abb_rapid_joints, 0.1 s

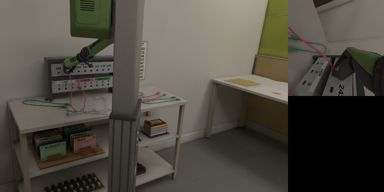R joints -34 66 81 7 10, 391 -572 966, 45 -52 -73, 77 63 2, 2, tips 15 34 124, 16 58 125, 7 45 63, -10 43 56. Torso joints 883. Base. Camera -255 1064 1352, 6 -95 -30, -99 -8 7
MoveAbsJ [-33.5,65.5,81.1,6.6,10.3], vmax, fine, tool0;
g_MoveTo 2.4;
Set_thumb [15.2,34.2,123.7];
Set_index [15.8,58.3,125.0];
Set_middle [7.0,44.9,63.0];
Set_ring [-10.1,42.7,56.1];
Set_torso [883.2];
Set_base [0.0,0.0,0.0];

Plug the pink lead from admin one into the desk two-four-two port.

MoveAbsJ [-32.3,64.5,80.3,6.7,9.1], vmax, fine, tool0;
g_MoveTo 0.0;
Set_thumb [21.2,68.2,106.7];
Set_index [22.8,26.3,108.0];
Set_ring [-10.1,42.0,56.5];
